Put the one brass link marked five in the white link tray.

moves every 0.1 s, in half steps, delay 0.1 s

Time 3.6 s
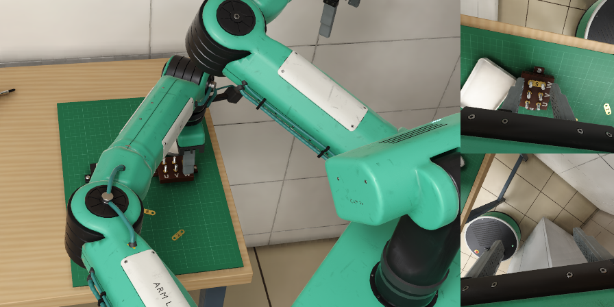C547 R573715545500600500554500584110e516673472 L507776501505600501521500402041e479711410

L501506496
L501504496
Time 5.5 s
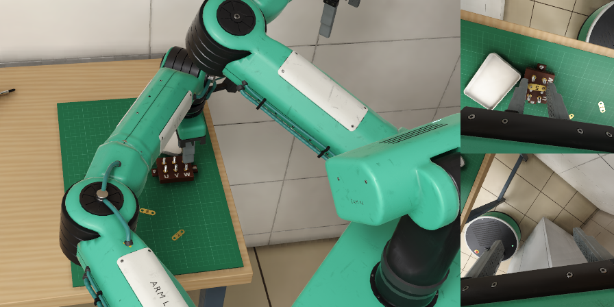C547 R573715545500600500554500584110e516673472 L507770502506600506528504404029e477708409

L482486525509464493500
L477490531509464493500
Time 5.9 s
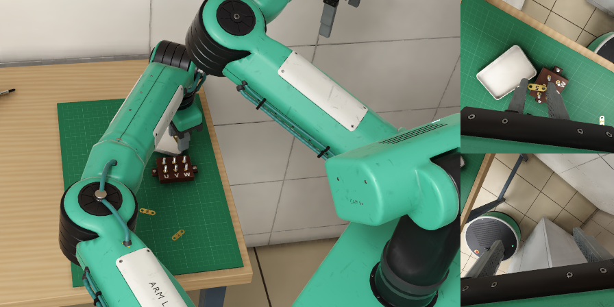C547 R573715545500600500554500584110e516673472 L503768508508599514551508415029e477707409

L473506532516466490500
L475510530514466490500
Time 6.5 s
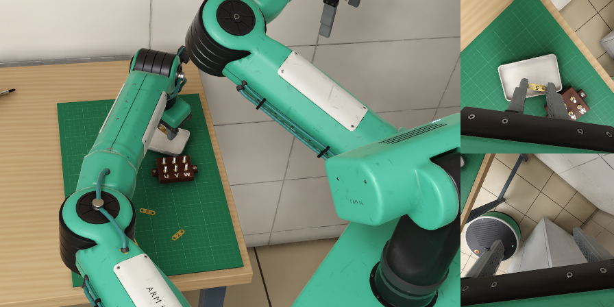C547 R573715545500600500554500584110e516673472 L496772518510595529580509441029e476712409

L496518499500466490500
L500514498498468489500
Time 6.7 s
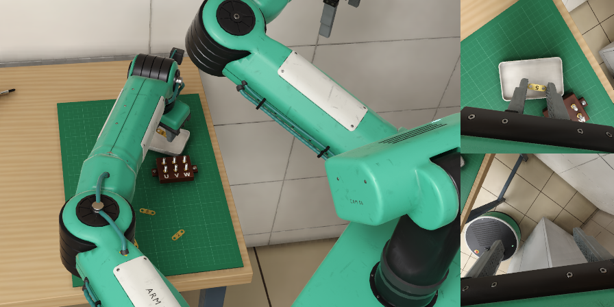C547 R573715545500600500554500584110e516673472 L496775518510595530588506452029e476714409

L500510498497474491500
L502506498499482494500
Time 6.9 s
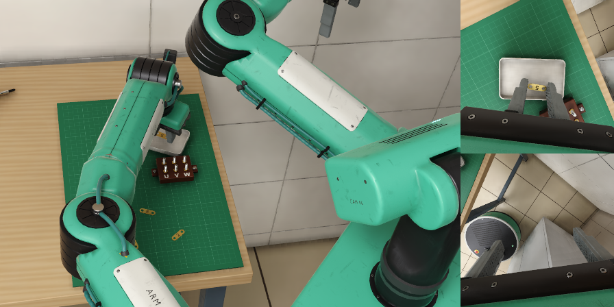C547 R573715545500600500554500584110e516673472 L495777518510595530593502462029e477715409

L501502496500490498500
hold
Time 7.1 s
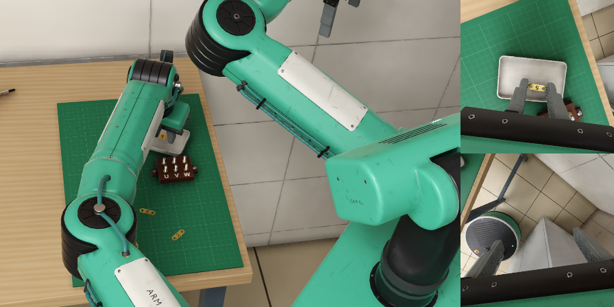C547 R573715545500600500554500584110e516673472 L495777518510595530595500468029e477715409

hold
hold
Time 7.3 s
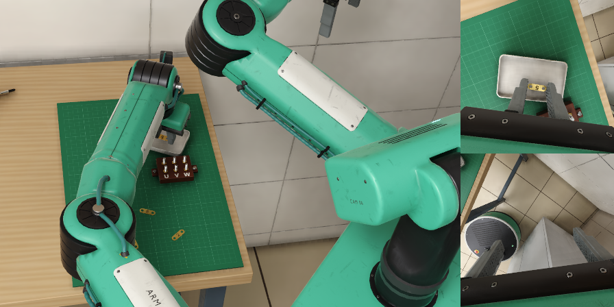C547 R573715545500600500554500584110e516673472 L495778518510595530595501468029e477715409

L500502498
L500506500
L500508498
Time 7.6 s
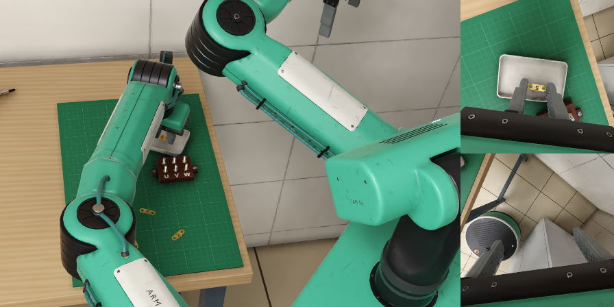C547 R573715545500600500554500584110e516673472 L495778518510595530595501468029e477716409

L500508498
L501506496
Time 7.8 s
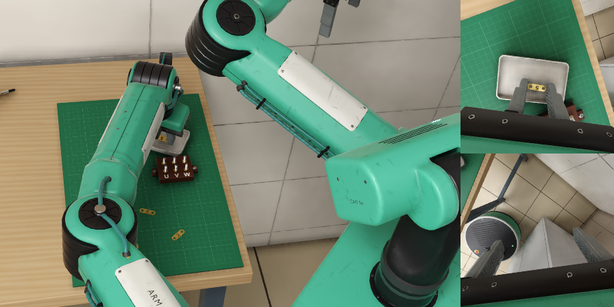C547 R573715545500600500554500584110e516673472 L495779518510595530595500468029e477716409

L501504496
hold
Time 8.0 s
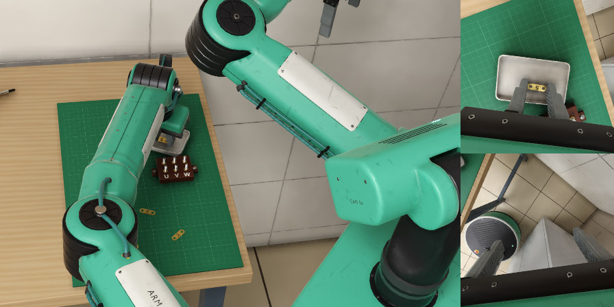C547 R573715545500600500554500584110e516673472 L495780519510595530595501468029e477717409

hold
hold
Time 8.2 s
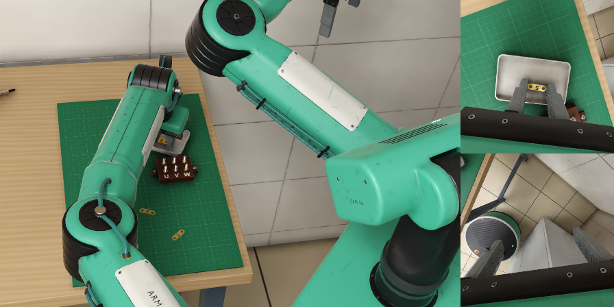C547 R573715545500600500554500584110e516673472 L495780518510595530595501468029e477717409

L500498498500500500510
L500498498500500500507
hold
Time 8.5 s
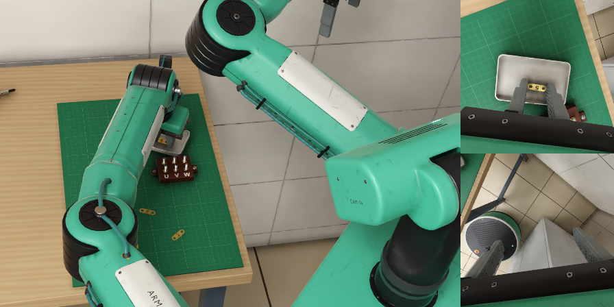C547 R573715545500600500554500584110e516673472 L495780519510595530595501468037e477717409

hold
L501490494
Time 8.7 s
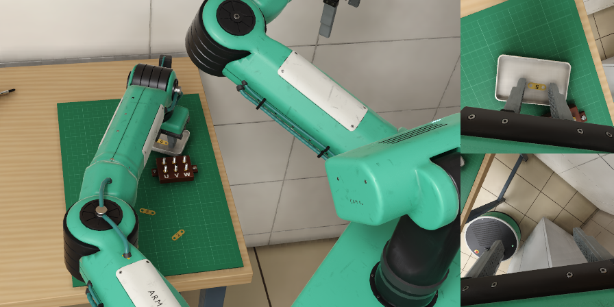C547 R573715545500600500554500584110e516673472 L495780519510595530595500468036e478717409

L500480490
L496460485
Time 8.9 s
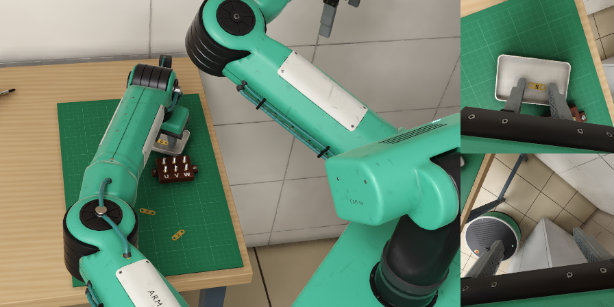C547 R573715545500600500554500584110e516673472 L495780518510595530595500468036e477717409

L495440479
L494424475500500500540
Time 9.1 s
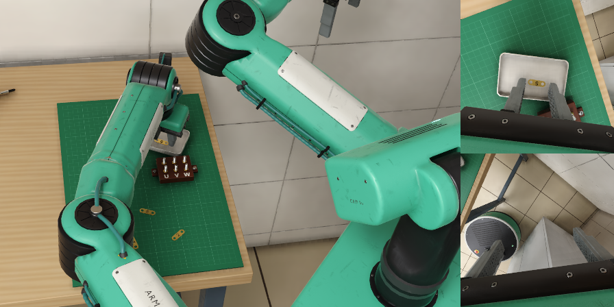C547 R573715545500600500554500584110e516673472 L495777517510595530595501468036e475715408

L494422473500500500540
L496432477500500498540
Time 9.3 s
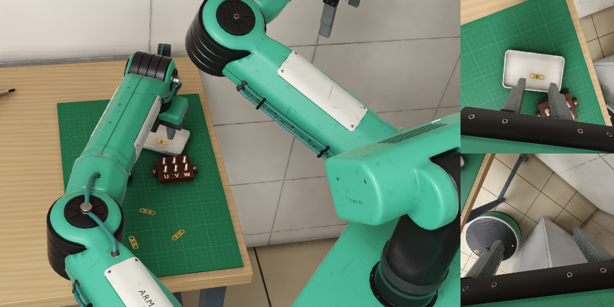C547 R573715545500600500554500584110e516673472 L494769515509595530595501468037e472710406

L497452481500500498540
L498472488500500500532
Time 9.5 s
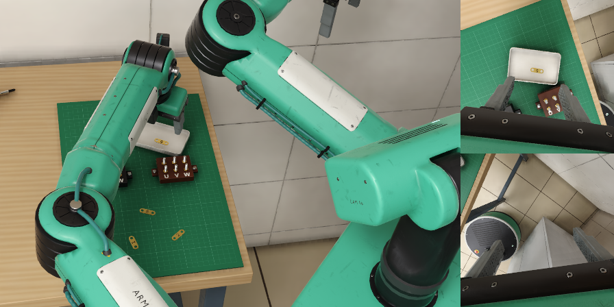C547 R573715545500600500554500584110e516673472 L493762513510595530595501468078e469706404

L499488494
hold
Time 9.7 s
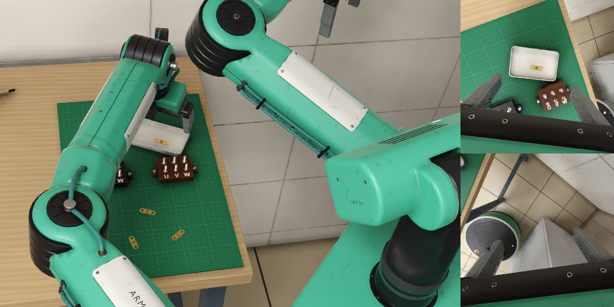C547 R573715545500600500554500584110e516673472 L493759511510595531595500468110e468704402

hold
hold
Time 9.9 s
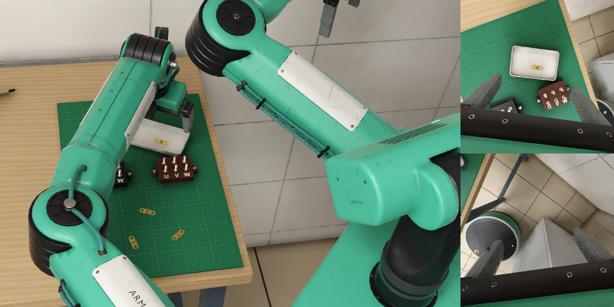C547 R573715545500600500554500584110e516673472 L493759512510595530595501468110e468704403

hold
hold
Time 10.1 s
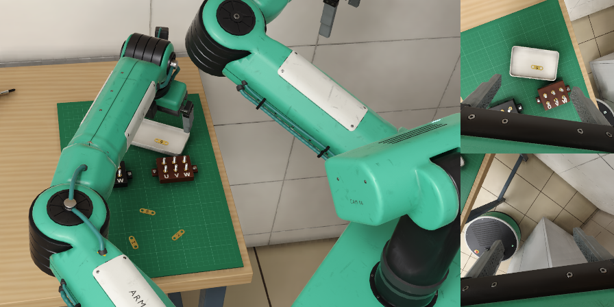C547 R573715545500600500554500584110e516673472 L493759512510595530595501468110e468704403

hold
hold
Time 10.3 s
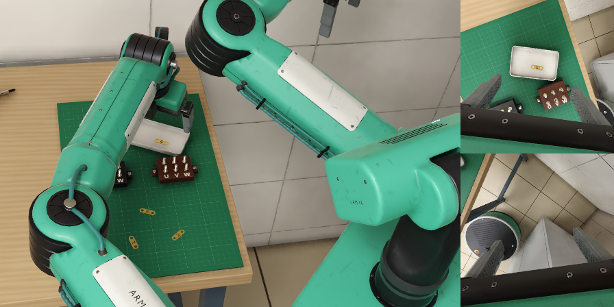C547 R573715545500600500554500584110e516673472 L493759511510595530595501468110e468704403

hold
hold
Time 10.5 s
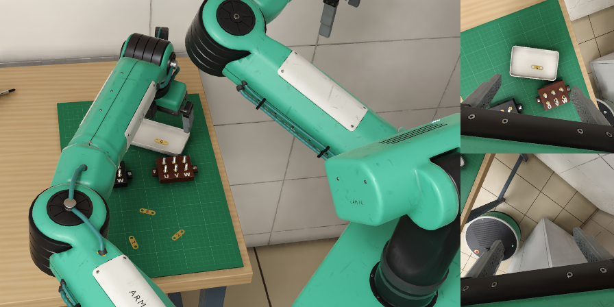C547 R573715545500600500554500584110e516673472 L493759512510595530595501468110e468704403

hold
hold
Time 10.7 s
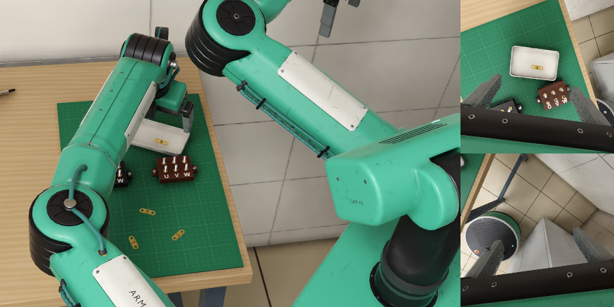C547 R573715545500600500554500584110e516673472 L493759512510595530595501468110e468704403

done
